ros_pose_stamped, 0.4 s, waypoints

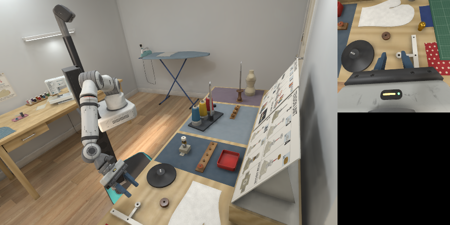R -183 -736 881, 34 -62 -71, -88 -47 -2, 42. Base. Camera -280 -1284 1493, 46 75 -48, 80 -58 -15
pose: {position: {x: -0.1826, y: -0.7358, z: 0.8813}, orientation: {x: 0.791, y: -0.477, z: 0.332, w: 0.190}}
gripper: {position: 0.0418}
base: {forward: 0.0000, left: 0.0000, turn_left: 0.000}

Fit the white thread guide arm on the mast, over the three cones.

pose: {position: {x: -0.2538, y: -0.7608, z: 0.8662}, orientation: {x: 0.772, y: -0.507, z: 0.320, w: 0.210}}
